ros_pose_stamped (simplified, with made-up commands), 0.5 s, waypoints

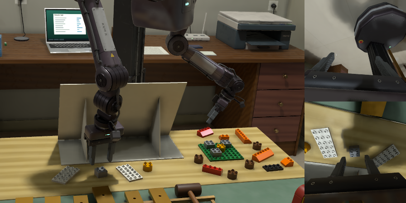R 56 -550 798, -14 11 -98, -62 -78 0, 49. L 184 349 643, -46 -19 -87, 21 -97 10, 110. Base. Camera 642 -1711 1472, -33 88 -34, 93 37 6
right_pose: {position: {x: 0.0556, y: -0.5502, z: 0.7981}, orientation: {x: -0.940, y: 0.328, z: 0.083, w: 0.028}}
right_gripper: {position: 0.0493}
left_pose: {position: {x: 0.1840, y: 0.3489, z: 0.6435}, orientation: {x: 0.962, y: 0.087, z: -0.247, w: 0.076}}
left_gripper: {position: 0.1100}
base: {forward: 0.0000, left: 0.0000, turn_left: 0.000}

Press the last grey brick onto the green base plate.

right_pose: {position: {x: 0.0582, y: -0.5503, z: 0.7596}, orientation: {x: -0.941, y: 0.328, z: 0.083, w: 0.029}}
left_pose: {position: {x: 0.1841, y: 0.3497, z: 0.6428}, orientation: {x: 0.962, y: 0.087, z: -0.247, w: 0.077}}
base: {forward: 0.0001, left: -0.0002, turn_left: -0.001}
